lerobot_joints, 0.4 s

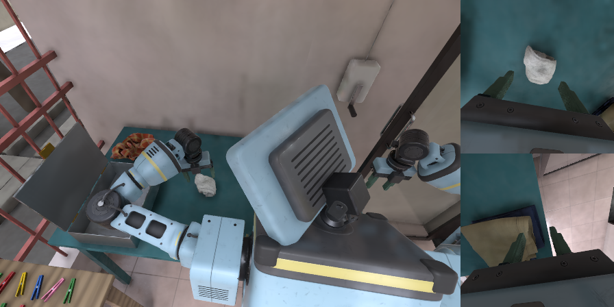R joints 131 57 -67 122 106 -110 67, 428 -264 903, 0 0 -100, 2 -100 0, 49. L joints 121 83 -71 121 100 -94 55, 426 388 822, 4 -12 -99, 27 -96 13, 91. Torso joints 232. Base. Camera -107 202 1569, 67 8 -74, 14 -99 2
{"right_j1.pos": 131.3, "right_j2.pos": 57.5, "right_j3.pos": -67.0, "right_j4.pos": 122.2, "right_j5.pos": 106.5, "right_j6.pos": -110.4, "right_j7.pos": 67.3, "right_grip.pos": 45, "left_j1.pos": 120.5, "left_j2.pos": 82.9, "left_j3.pos": -71.5, "left_j4.pos": 121.2, "left_j5.pos": 99.5, "left_j6.pos": -94.3, "left_j7.pos": 54.8, "left_grip.pos": 83, "t1.pos": 232.4, "forward.pos": 0.0, "left.pos": 0.0, "turn_left.pos": 0.0}

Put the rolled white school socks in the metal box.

{"right_j1.pos": 131.3, "right_j2.pos": 57.5, "right_j3.pos": -67.0, "right_j4.pos": 122.2, "right_j5.pos": 106.4, "right_j6.pos": -110.4, "right_j7.pos": 67.3, "right_grip.pos": 45, "left_j1.pos": 118.3, "left_j2.pos": 78.7, "left_j3.pos": -73.2, "left_j4.pos": 121.3, "left_j5.pos": 94.0, "left_j6.pos": -94.7, "left_j7.pos": 60.3, "left_grip.pos": 93, "t1.pos": 232.4, "forward.pos": -0.2, "left.pos": 0.2, "turn_left.pos": 0.0}
